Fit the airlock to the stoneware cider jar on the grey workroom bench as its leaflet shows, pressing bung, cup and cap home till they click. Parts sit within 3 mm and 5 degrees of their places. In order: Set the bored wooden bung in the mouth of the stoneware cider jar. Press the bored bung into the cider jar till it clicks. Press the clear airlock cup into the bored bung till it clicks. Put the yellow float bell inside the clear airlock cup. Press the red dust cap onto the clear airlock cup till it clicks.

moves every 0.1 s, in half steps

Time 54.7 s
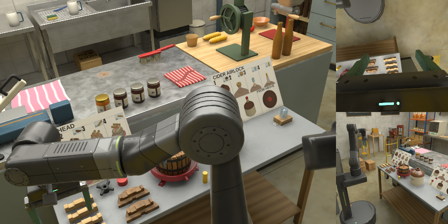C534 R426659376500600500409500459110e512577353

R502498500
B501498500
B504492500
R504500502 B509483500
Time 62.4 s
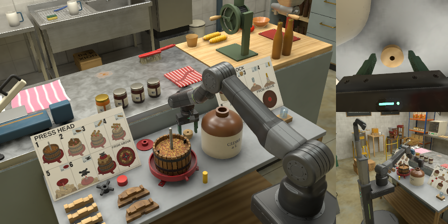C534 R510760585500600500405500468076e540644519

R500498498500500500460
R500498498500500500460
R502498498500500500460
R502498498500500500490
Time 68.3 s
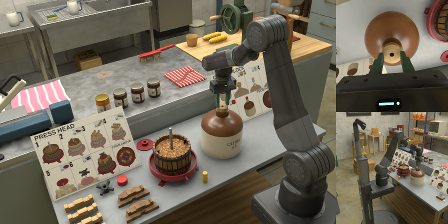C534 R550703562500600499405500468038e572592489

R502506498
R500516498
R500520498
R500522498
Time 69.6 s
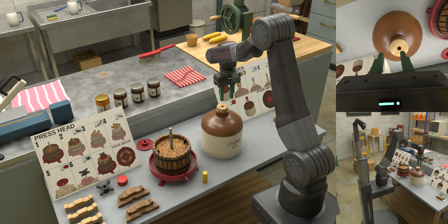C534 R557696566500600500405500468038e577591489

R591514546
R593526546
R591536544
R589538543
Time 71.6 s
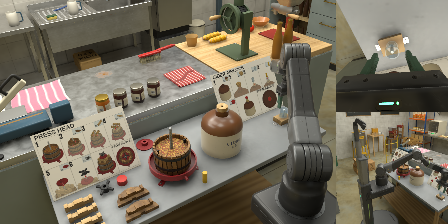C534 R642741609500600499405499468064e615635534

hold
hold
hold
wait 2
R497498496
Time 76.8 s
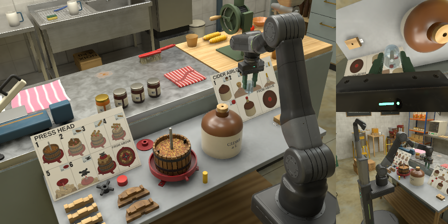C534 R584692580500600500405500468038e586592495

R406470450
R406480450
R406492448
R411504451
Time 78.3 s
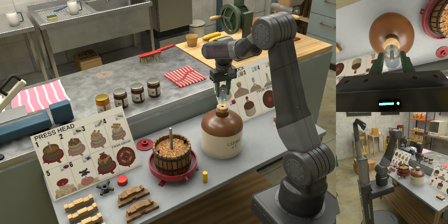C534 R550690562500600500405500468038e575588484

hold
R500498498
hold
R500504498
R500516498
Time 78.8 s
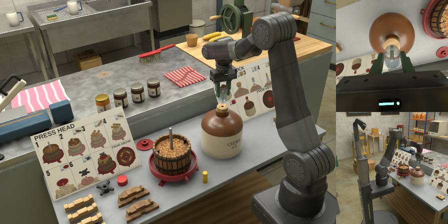C534 R550691562500600500405500468038e575589484

R500522496
R500520498
R500520498
R502526498
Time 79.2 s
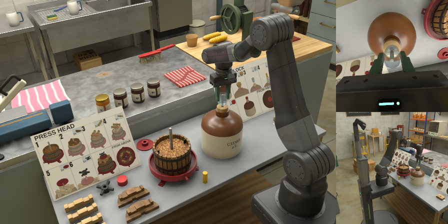C534 R550696562500600500405500468038e574590486

R502526498
R502522498
R500516498
R500518498
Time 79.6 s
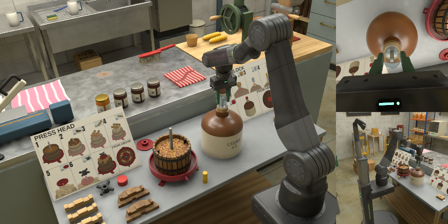C534 R550699562500600500405500468038e573591488

R500522498
hold
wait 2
R500514498
R500508498
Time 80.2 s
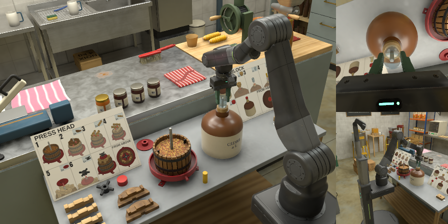C534 R550699562500600500405500468038e573591488

R500502498
R500496498
hold
R500494498
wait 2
R500498498
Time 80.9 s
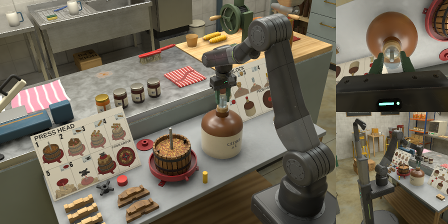C534 R550699562500600500405500468038e573591488

R500502498500500500525
hold
hold
hold
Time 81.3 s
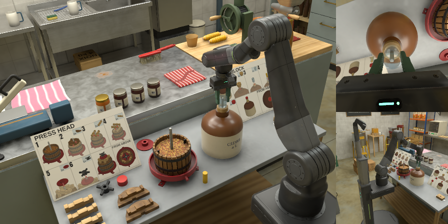C534 R550699562500600500405500468047e573591488

hold
hold
R502496498
R502476498
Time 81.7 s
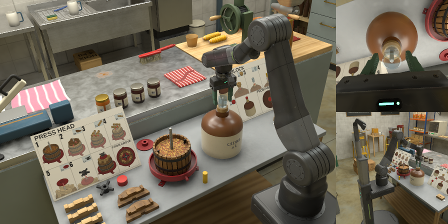C534 R550699562500600499405500468063e573591488

R502452498
R501434494
R496432487
R486450468
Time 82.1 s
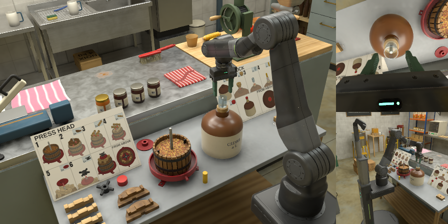C534 R549686561500600500405500468063e576588482

R477478445500500500482
R467508423
R463532413
R463550413
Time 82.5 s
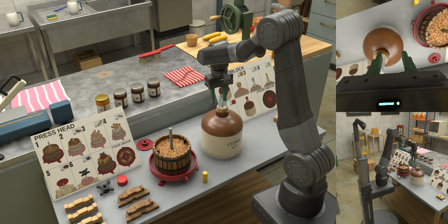C534 R543688547500600500405500468045e576584473

R464558415
R466564419
R468566421
R469572424
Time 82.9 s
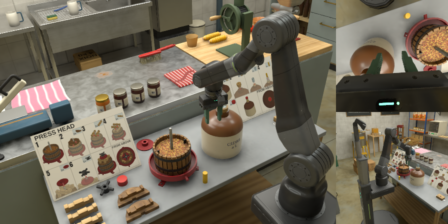C534 R535702529500600500405500468045e572583469

R469576428
R470578432
R474580434
R477586439
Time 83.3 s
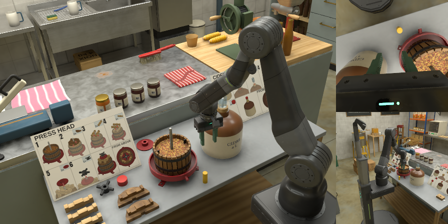C534 R528721513500600500405500468045e562587469

R479590445
R482594453
R484592464
R491576477
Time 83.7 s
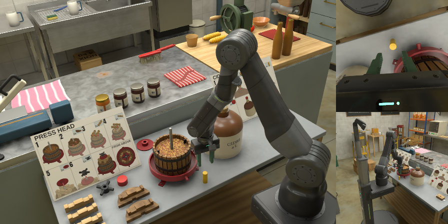C534 R524741504500600500405500468045e546596472

R497552490
R502526496
hold
hold
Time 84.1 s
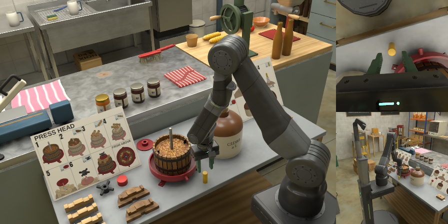C534 R524746503500600500405500468045e540601475

hold
hold
R502514500
R502528500
R500532500
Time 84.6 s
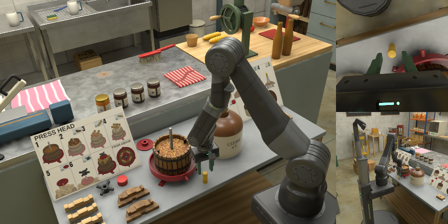C534 R524750503500600500405500468045e538604476

R500526500
R502516500
hold
hold
R502498498500500500460
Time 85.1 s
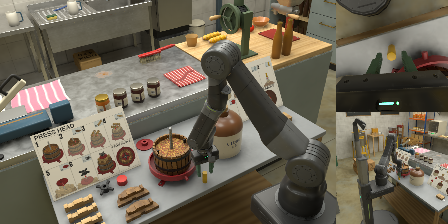C534 R524754503500600500405500468045e535607478

R502498498500500500460
R502498498500498500460
R502498498500498500463
hold
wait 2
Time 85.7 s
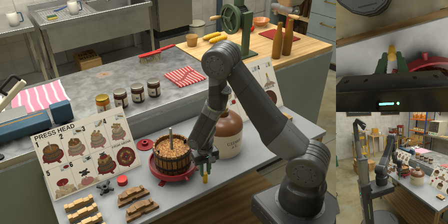C534 R524753503500600499405500468020e535607478

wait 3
R502478500
R502454502502502500500
R507430511500504500500
R513416522500508500500
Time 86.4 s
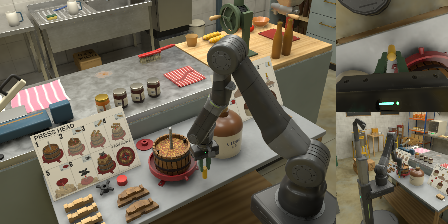C534 R524747504500600500405500468020e542600475

R518408534500510500500
R521408541500508500500
R523408545500508500500
R522410547500510500500
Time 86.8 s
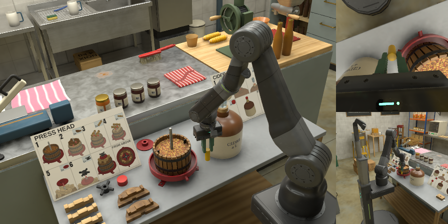C534 R528725513499600500403499475020e558589471

R524412549500510500500
R524414549500508498500
R526414552500508498500
R525416556500510500500
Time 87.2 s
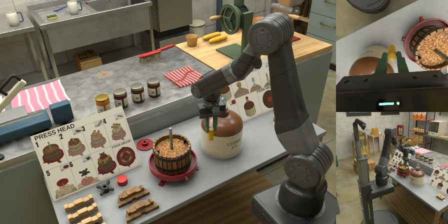C534 R533706524500600500402500482020e570584468

R527418558500510500500
R529420558500508500500
R529422560500508500500
R530426564500510498500
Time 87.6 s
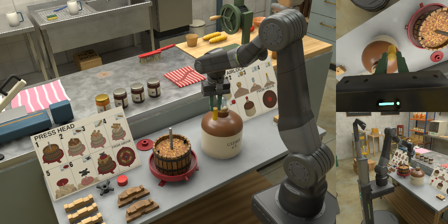C534 R539689537499600499401499489020e577582467

R532430568502510498500
R533438573502508500500
R535454577500508500500
R535474575500508500500
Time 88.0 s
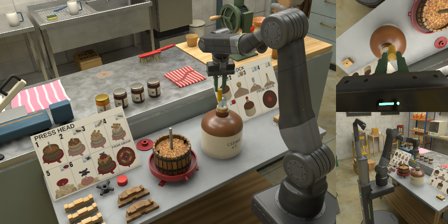C534 R546676553499600500400499495020e578583473

R529496560500506500500
R519512539500504500500
R510512517
hold
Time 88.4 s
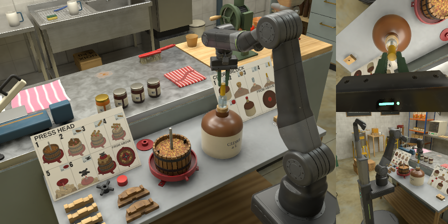C534 R550677562499600499400499499020e578586480

hold
R500498498
R500500498
R500510498
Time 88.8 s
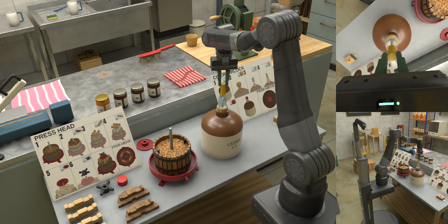C534 R550677562500600499400499499020e578586480

R500520498
R500522498
R502520498
R502524496
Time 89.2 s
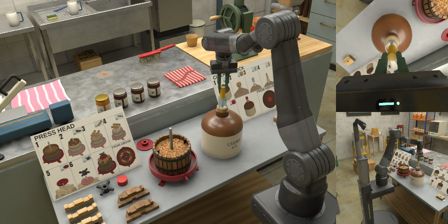C534 R550681562500600499400500499020e577587481

R500530498
R500534498
R500534498
R502528498
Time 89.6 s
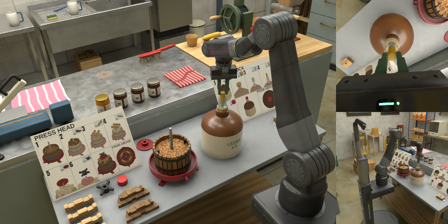C534 R550689562500600499400500499020e576588484

R502522498
hold
R500502498
hold
hold
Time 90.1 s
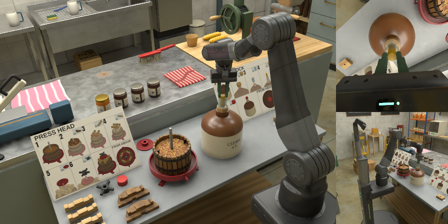C534 R550692562500600499400500499020e575589485

R500500498500500500525
hold
hold
hold
hold
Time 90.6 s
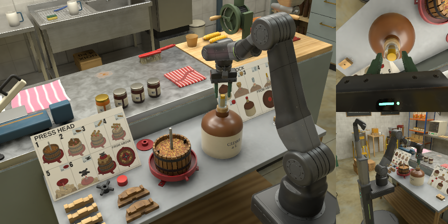C534 R550692562500600499400500499045e575589485

hold
R502494498
R502478498
R497462496
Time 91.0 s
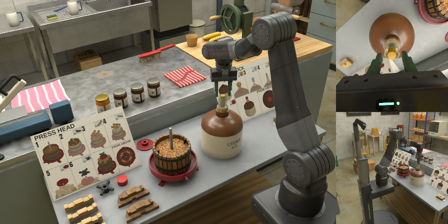C534 R550689562500600499400500499045e575589484

R477460487502502500500
R454470478500504500500
R428478467500506500500
R410482459500508500526
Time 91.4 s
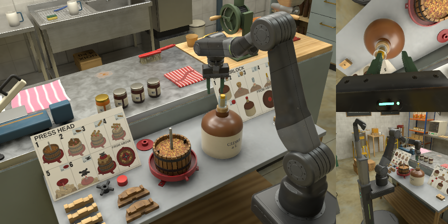C534 R538683557500600500400500502045e573587480

R403490452500508500500
R403496454500508500500
R403502456500508500500
R405508456500508500500
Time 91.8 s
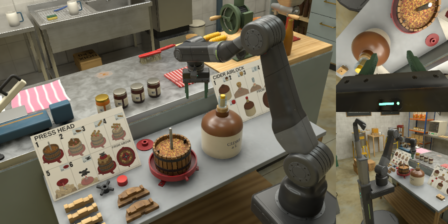C534 R520682549500600500400500508069e565588476

R405512454500508502500
R407516454500508502500
R407522456500508502500
R407526456500508502500
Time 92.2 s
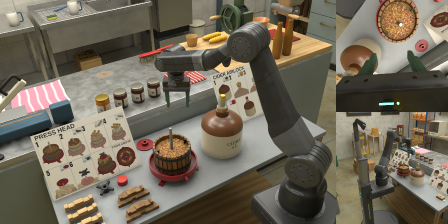C534 R496687538500600500401500515071e555592474

R409532456500508502500
R413536457500508500500
R414542459500506500500
R414546461500506502500
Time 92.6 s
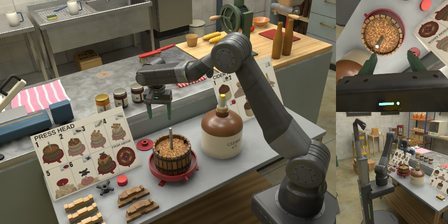C534 R477696529501600500402501520071e542599473

R416550461500508502500
R420554462500508502500
R424562464500508502500
R428566467502508502500
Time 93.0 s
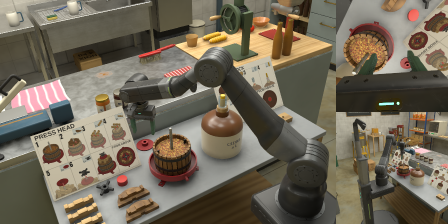C534 R459709521500600500403500526071e529610472

R432570467502508502500
R436574468500508502500
R439580470500508500500
R443582473500508500500
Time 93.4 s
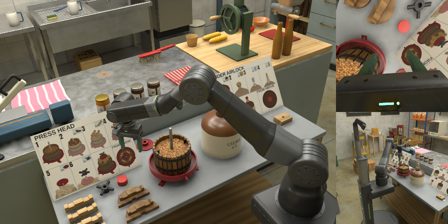C534 R445726515501600500405501532071e517624471

R449586475500508502500
R453588476500506502500
R456590478500506502500
R462586481500508502500
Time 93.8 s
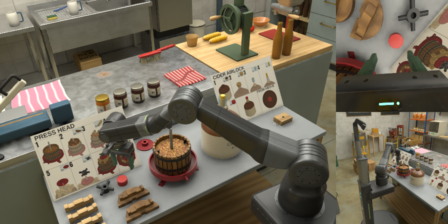C534 R435743510500600500407500536071e506641470

R471570486502506502500
R483548492502504502500
R493522495
R500506498
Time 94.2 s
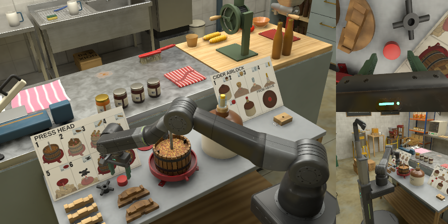C534 R430754508500600500408500540071e502651469

R502498498500500500500
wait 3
R502496500
hold
R502494500
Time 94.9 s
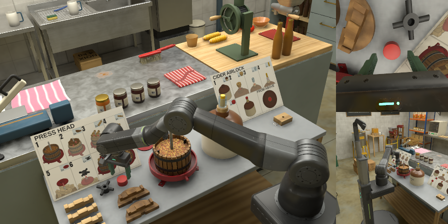C534 R430754508500600500408500540071e502651469

hold
hold
R504498500
hold
